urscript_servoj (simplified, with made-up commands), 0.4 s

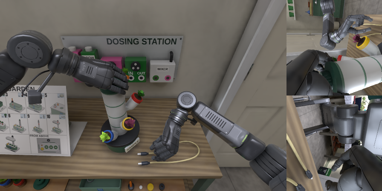R joints 61 30 -57 91 119 -99 -142, 377 -39 86, -8 73 -68, -99 -11 0, 12, tips 15 28 125, 15 66 125, 6 44 74, -10 40 66, -21 39 60. L joints 88 49 -55 110 100 -67 -63, 493 108 298, 65 -19 -74, 32 95 4, 68, tips 23 -8 125, 22 -91 126, 6 -90 126, -12 -87 122, -28 -86 109. Torso joints 248. Base. Head 0 33. Camera 126 1 549, 79 0 -61, 0 -100 0
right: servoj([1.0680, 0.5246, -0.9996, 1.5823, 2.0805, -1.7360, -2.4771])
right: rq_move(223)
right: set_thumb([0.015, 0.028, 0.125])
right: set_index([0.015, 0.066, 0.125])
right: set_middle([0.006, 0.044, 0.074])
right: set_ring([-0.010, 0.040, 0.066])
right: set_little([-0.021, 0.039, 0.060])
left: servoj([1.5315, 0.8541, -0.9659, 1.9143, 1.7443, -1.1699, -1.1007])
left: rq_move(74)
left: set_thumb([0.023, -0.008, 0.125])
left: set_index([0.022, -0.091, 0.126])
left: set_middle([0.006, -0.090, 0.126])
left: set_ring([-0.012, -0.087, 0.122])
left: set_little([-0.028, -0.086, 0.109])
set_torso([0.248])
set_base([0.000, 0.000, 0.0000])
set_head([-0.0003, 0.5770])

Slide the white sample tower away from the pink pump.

right: servoj([1.0661, 0.5257, -1.0000, 1.5830, 2.0795, -1.7352, -2.4787])
right: set_thumb([0.015, 0.027, 0.125])
right: set_ring([-0.010, 0.041, 0.066])
left: servoj([1.4877, 0.8451, -0.8880, 1.8246, 2.0214, -1.3098, -1.4636])
left: rq_move(112)
left: set_thumb([0.018, -0.048, 0.116])
left: set_index([0.020, -0.067, 0.124])
left: set_middle([0.004, -0.077, 0.123])
left: set_ring([-0.012, -0.082, 0.122])
set_head([0.0011, 0.5740])
